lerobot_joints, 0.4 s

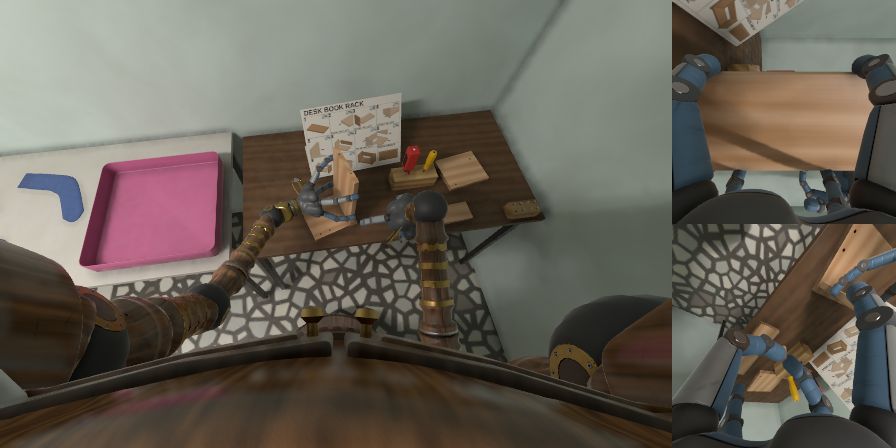R joints -2 -14 -3 126 0 -92 0, 507 -196 239, 34 4 -94, 94 8 34, 1, tips 0 -10 162, 116 0 177, 0 11 161, -115 0 177. L joints 49 14 -69 58 125 -55 102, 663 -16 184, 44 -90 0, 64 31 71, 195, tips 0 119 171, 117 4 173, -8 -117 173, -115 -10 173. Torso joints 617. Base. Camera 96 2 1079, 42 1 -91, 2 -100 0
{"right_j1.pos": -2.2, "right_j2.pos": -14.2, "right_j3.pos": -3.1, "right_j4.pos": 125.9, "right_j5.pos": -0.5, "right_j6.pos": -91.5, "right_j7.pos": -0.1, "right_grip.pos": 1, "right_thumb_x.pos": 0.0, "right_thumb_y.pos": -10.2, "right_thumb_z.pos": 162.2, "right_index_x.pos": 115.5, "right_index_y.pos": 0.0, "right_index_z.pos": 177.0, "right_middle_x.pos": 0.3, "right_middle_y.pos": 10.9, "right_middle_z.pos": 160.8, "right_ring_x.pos": -115.4, "right_ring_y.pos": 0.0, "right_ring_z.pos": 177.3, "left_j1.pos": 48.5, "left_j2.pos": 13.9, "left_j3.pos": -68.7, "left_j4.pos": 57.9, "left_j5.pos": 124.6, "left_j6.pos": -55.4, "left_j7.pos": 102.4, "left_grip.pos": 100, "left_thumb_x.pos": 0.0, "left_thumb_y.pos": 119.5, "left_thumb_z.pos": 171.2, "left_index_x.pos": 117.0, "left_index_y.pos": 3.5, "left_index_z.pos": 172.5, "left_middle_x.pos": -7.6, "left_middle_y.pos": -116.8, "left_middle_z.pos": 172.5, "left_ring_x.pos": -115.4, "left_ring_y.pos": -9.5, "left_ring_z.pos": 172.9, "t1.pos": 617.1, "forward.pos": 0.0, "left.pos": 0.0, "turn_left.pos": 0.0}

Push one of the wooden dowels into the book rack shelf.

{"right_j1.pos": -2.2, "right_j2.pos": -14.2, "right_j3.pos": -3.1, "right_j4.pos": 125.9, "right_j5.pos": -0.4, "right_j6.pos": -91.5, "right_j7.pos": -0.1, "right_grip.pos": 0, "right_thumb_x.pos": 0.0, "right_thumb_y.pos": 10.3, "right_thumb_z.pos": 143.1, "right_index_x.pos": 115.2, "right_index_y.pos": 0.0, "right_index_z.pos": 177.1, "right_middle_x.pos": -0.5, "right_middle_y.pos": -18.1, "right_middle_z.pos": 132.1, "right_ring_x.pos": -115.5, "right_ring_y.pos": 0.0, "right_ring_z.pos": 176.5, "left_j1.pos": 46.9, "left_j2.pos": 14.5, "left_j3.pos": -67.8, "left_j4.pos": 56.2, "left_j5.pos": 126.0, "left_j6.pos": -55.9, "left_j7.pos": 101.0, "left_grip.pos": 100, "left_thumb_x.pos": -7.0, "left_thumb_y.pos": 89.5, "left_thumb_z.pos": 179.2, "left_index_x.pos": 75.5, "left_index_y.pos": -24.0, "left_index_z.pos": 179.6, "left_middle_x.pos": 24.3, "left_middle_y.pos": -74.8, "left_middle_z.pos": 179.5, "left_ring_x.pos": -75.7, "left_ring_y.pos": 24.6, "left_ring_z.pos": 178.9, "t1.pos": 617.2, "forward.pos": -0.1, "left.pos": 0.1, "turn_left.pos": 0.0}
